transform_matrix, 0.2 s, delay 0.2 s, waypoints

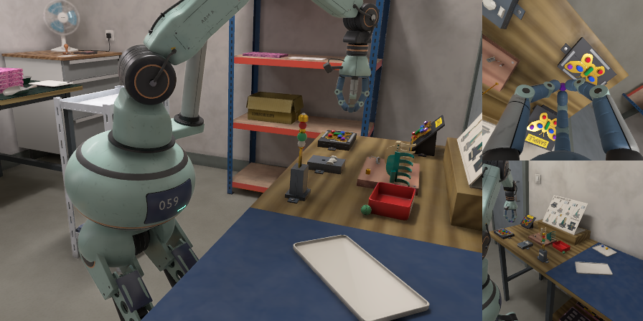R 248 521 933, 0 -1 -100, -46 89 -1, 10, tips 0 -13 147, 12 7 146, -11 6 147. Base. Camera 773 -633 1172, -60 73 -32, 77 64 2
matrix: -0.886 -0.464 -0.002 0.248 -0.464 0.886 -0.007 0.521 0.005 -0.005 -1.000 0.933; gripper: 0.010; thumb: 0.000 -0.013 0.147; index: 0.012 0.007 0.146; middle: -0.011 0.006 0.147
base: 0.000 0.000 0.000

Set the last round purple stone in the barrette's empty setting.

matrix: -0.904 -0.428 -0.001 0.210 -0.428 0.904 0.001 0.601 0.000 0.002 -1.000 0.896; gripper: 0.008; thumb: 0.000 -0.012 0.146; index: 0.010 0.006 0.146; middle: -0.009 0.005 0.146
